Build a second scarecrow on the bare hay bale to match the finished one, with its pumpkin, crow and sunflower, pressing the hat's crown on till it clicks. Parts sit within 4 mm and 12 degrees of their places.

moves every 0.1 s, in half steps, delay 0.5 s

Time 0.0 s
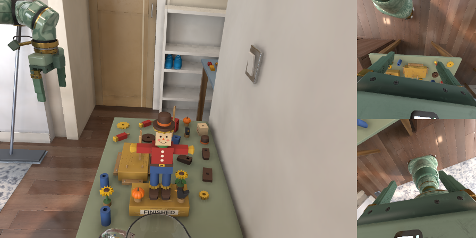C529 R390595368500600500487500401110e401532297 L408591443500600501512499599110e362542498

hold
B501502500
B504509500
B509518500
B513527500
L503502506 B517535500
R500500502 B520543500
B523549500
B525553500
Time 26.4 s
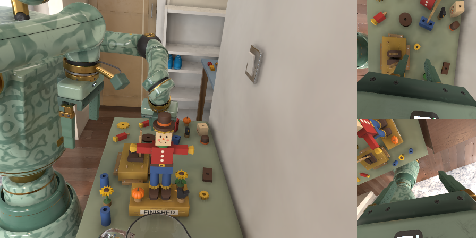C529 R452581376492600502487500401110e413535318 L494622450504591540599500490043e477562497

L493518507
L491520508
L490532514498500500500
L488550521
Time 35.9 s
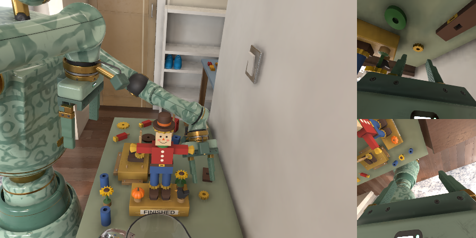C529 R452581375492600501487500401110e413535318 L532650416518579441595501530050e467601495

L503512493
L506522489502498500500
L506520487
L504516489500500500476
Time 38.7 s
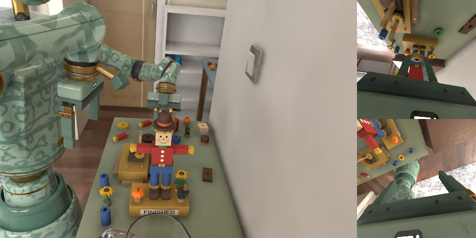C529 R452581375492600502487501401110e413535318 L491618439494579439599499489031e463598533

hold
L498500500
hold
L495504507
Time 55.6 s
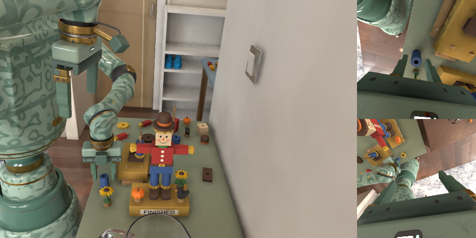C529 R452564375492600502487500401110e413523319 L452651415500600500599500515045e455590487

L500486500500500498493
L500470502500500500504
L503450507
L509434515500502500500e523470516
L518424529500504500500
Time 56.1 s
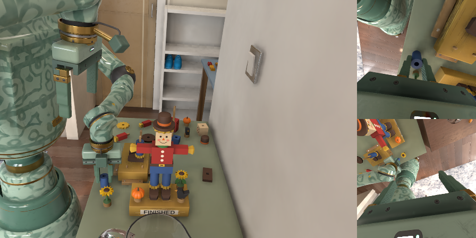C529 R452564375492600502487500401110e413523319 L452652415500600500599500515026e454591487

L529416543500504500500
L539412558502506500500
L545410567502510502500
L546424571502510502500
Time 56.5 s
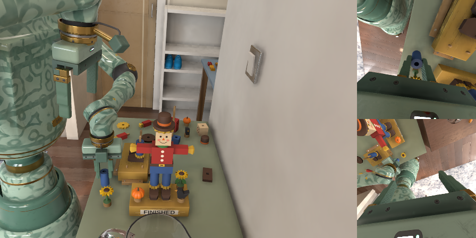C529 R452564375492600502487501401110e413523319 L453646416500600500599500515026e457588487

L544444569502506502500e515464566
L542464569502504500500e504482566
L537480566500504500500
L530488549
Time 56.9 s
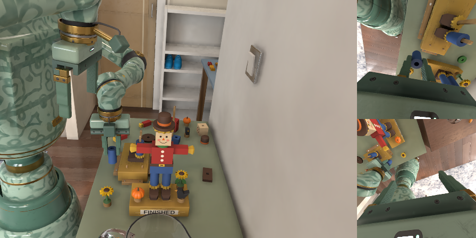C529 R452564375492600502487501401110e413523319 L459628424501600499599499512026e465577496

L518494531
L509496517502500500500
hold
hold
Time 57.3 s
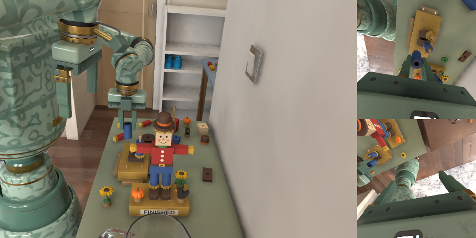C529 R452564375492600502487501401110e413523319 L468615439500600499600500506026e468568511

hold
L508502509
L514504518
L514506520
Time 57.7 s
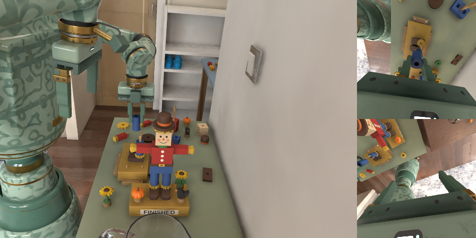C529 R452564375492600502487501401110e413523319 L473613447500600499600500505026e468567519

L511510516
L506514509
L502516502
L500518500
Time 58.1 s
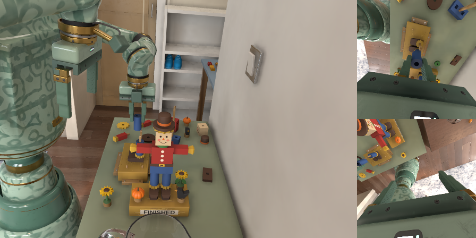C529 R452564375492600502487501401110e413523319 L474614449500600500600500505026e468567519

L498524500
L498540500
L500556500498500498500e480550500
L500562500e475552499
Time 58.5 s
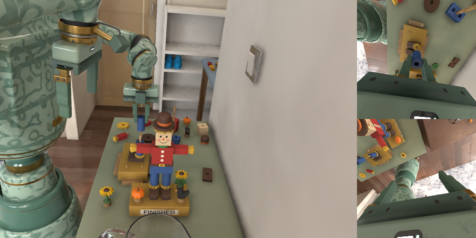C529 R452564375492600502487500401110e413523319 L476616451500600500600500505026e466569522

L498556500e479542498
L498540500
L498522498500500500500
L500508500
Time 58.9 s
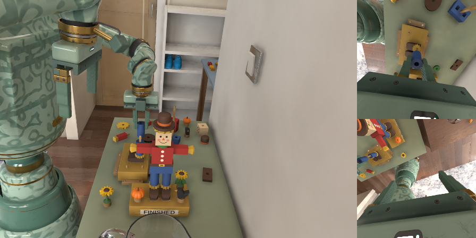C529 R452564375492600502487500401110e413523319 L476624451500600500600500505026e465573522

hold
hold
L500500500500500500511
hold
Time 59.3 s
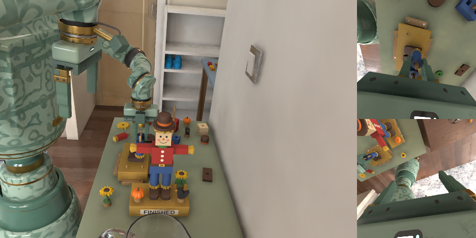C529 R452564375492600502487500401110e413523319 L476635452500600499600500505026e460582522

hold
hold
L498492500
L498478500
L501462504
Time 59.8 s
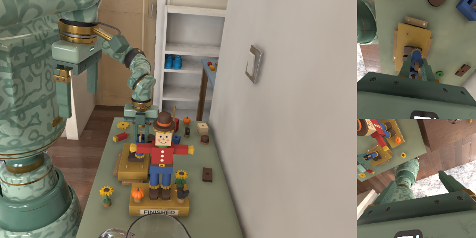C529 R452564375492600502487500401110e413523319 L476635451500600499600500505030e460583522

L503446507
L513444516
L524452528
L539460545500500500504
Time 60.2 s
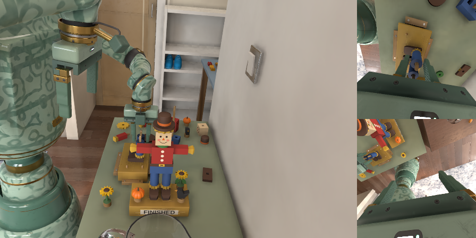C529 R452564375492600502487500401110e413523319 L476635451500600499600500505037e460583522

L555462567
L567466585502500500504e488478553
L574472598e481484552
L573484604500498502504e478490553
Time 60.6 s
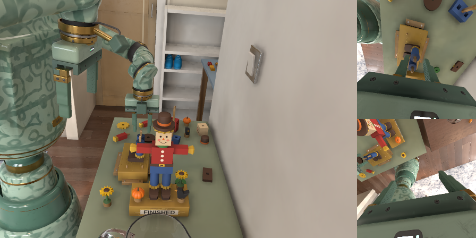C529 R452564375492600502487500401110e413523319 L478624453500600499600500505037e463576524

L567500607500498500500e476498547
L559518609502498500504e472508544
L554532610
L550544611
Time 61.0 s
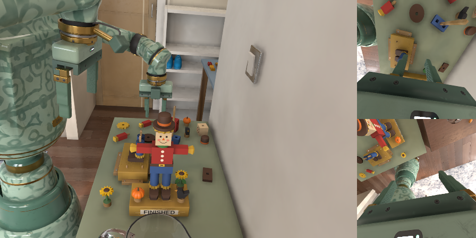C529 R452564375492600502487501401110e413523319 L489616467501600499600499505045e462570534

L546556611
L543562606
L540562594
L534554573
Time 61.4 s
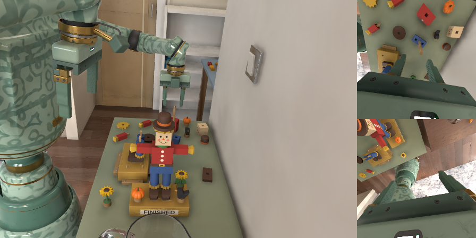C529 R452564375492600502487501401110e413523319 L506617494499600499600501506053e456570546

L525542544
L516530521
L510518508
L507520503
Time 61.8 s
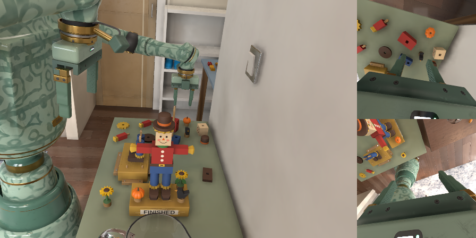C529 R452564375492600502487500401110e413523319 L515629517499600499600501506053e451574549

L509534502
L509540504
L507538503
L504526501
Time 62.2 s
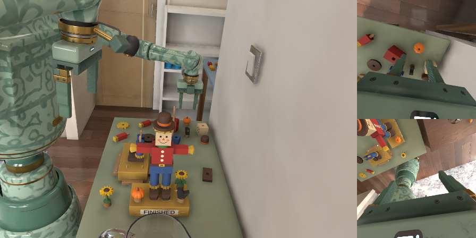C529 R452564375492600502487500401110e413523319 L520637526499600499600501506053e452576547

hold
hold
hold
L498500500
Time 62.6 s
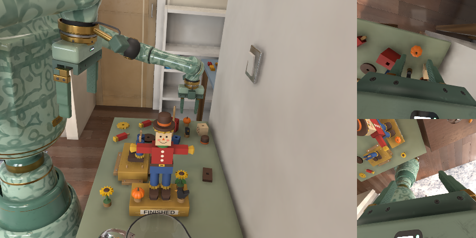C529 R452564375492600502487500401110e413523319 L522644527499600499600501506053e453578544

L496502503500498498500
L493504505
L491512506500498500500
L493522503500498500500
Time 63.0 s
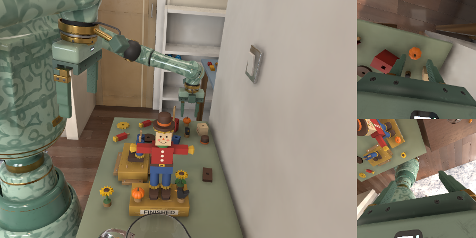C529 R452564375492600502487500401110e413523319 L522647527499600500600501506053e453580542

L496528501
L500530500
L500526500
L500518500
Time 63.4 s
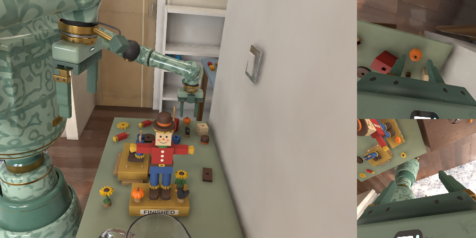C529 R452564375492600502487500401110e413523319 L521648528500600500600500507053e452580543

L500510500502500500476
L498504500
hold
hold
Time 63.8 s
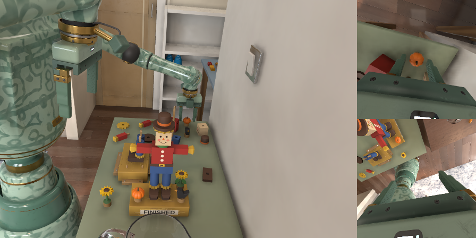C529 R452564375492600502487500401110e413523319 L521655529500600500600500508053e452583541

L500492500
L500476500500502498493
L494460501500502498504
L484452503
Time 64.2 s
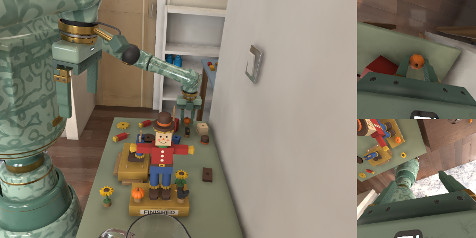C529 R452564375492600502487500401110e413523319 L521656528500600500600500508035e452583540

L469452506498500502500
L447456510
L425458504
L409458493
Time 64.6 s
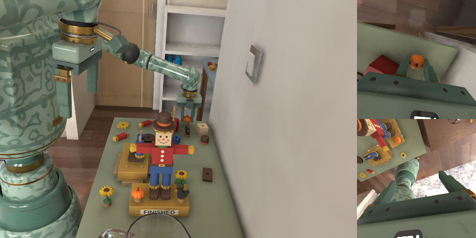C529 R452564375492600502487500401110e413523319 L521653528501600500600499507035e452583542

L406462475
L414470453
L423480429
L433488407498502502500
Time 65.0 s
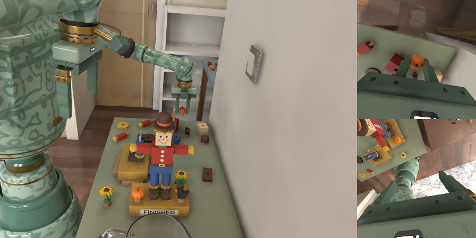C529 R452564375492600502487501401110e413523319 L510642530501600500600499507035e443578556

L442496387
L448502376498502502500
L457508370
L465512368
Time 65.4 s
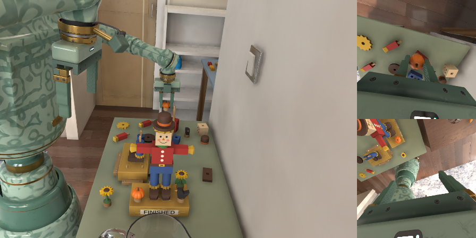C529 R452564375492600502487500401110e413523319 L494635523502600501600498507035e436574564

L478514372
L492518383
L503520410
L507514442
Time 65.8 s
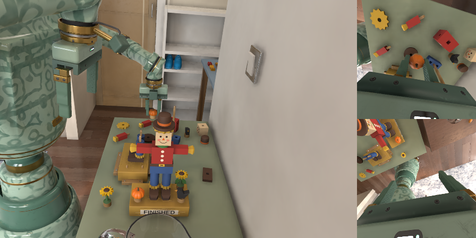C529 R452564375492600501487500401110e413523319 L482635498501600500600499506035e440578559

L507508470
hold
hold
hold
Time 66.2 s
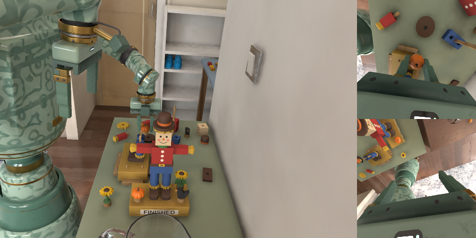C529 R452564375492600501487500401110e413523319 L478639471500600500600500506035e451585540

hold
L487500498
L473500495
L458502492
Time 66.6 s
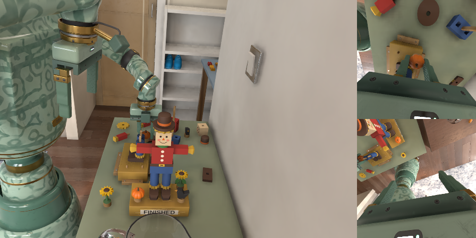C529 R452564375492600502487500401110e413523319 L479641465500600500600500506035e454587533

L449502491500502500500e490514502
L454504493
L462506493
L477510496
L489512498
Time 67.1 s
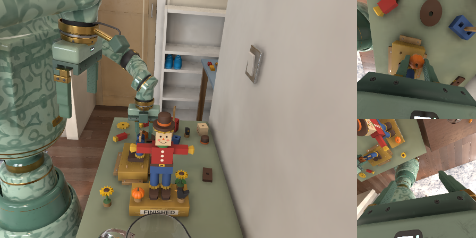C529 R452564375492600502487500401110e413523319 L476641465500600500600500506035e453587533

L498514498
L500516500
L500514500
L500512500
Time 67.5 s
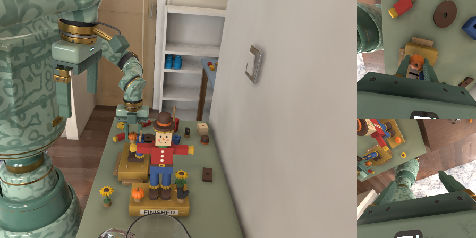C529 R452564375492600502487500401110e413523319 L466642463501600500600499505035e451590533

hold
L498502500
hold
hold
